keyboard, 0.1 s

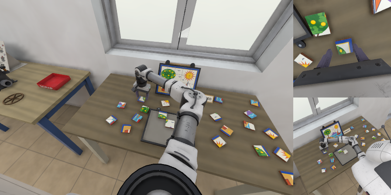R -32 591 592, 0 100 0, -93 0 36, 66. Base. Camera 634, 0 71 70, 100 0 0

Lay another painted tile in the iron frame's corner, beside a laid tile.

> a1 f1 w1
